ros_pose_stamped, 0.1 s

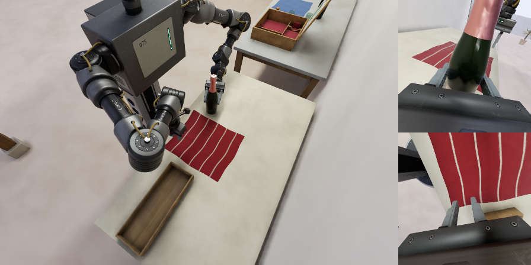R 324 -161 94, 0 0 -100, 100 6 1, 29. L 337 130 95, 39 -89 -22, -92 -40 0, 67. Base. Camera 693 -446 884, -32 40 -86, 80 60 -2
right_pose: {position: {x: 0.3238, y: -0.1607, z: 0.0936}, orientation: {x: 0.684, y: 0.729, z: 0.003, w: 0.000}}
right_gripper: {position: 0.0295}
left_pose: {position: {x: 0.3367, y: 0.1301, z: 0.0954}, orientation: {x: 0.654, y: -0.427, z: 0.524, w: 0.340}}
left_gripper: {position: 0.0668}
base: {forward: 0.0000, left: 0.0000, turn_left: 0.000}

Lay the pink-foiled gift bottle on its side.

right_pose: {position: {x: 0.3239, y: -0.1606, z: 0.0940}, orientation: {x: 0.684, y: 0.729, z: 0.003, w: 0.000}}
left_pose: {position: {x: 0.3355, y: 0.1299, z: 0.1083}, orientation: {x: 0.654, y: -0.428, z: 0.523, w: 0.340}}
left_gripper: {position: 0.0546}
base: {forward: -0.0001, left: 0.0000, turn_left: 0.000}
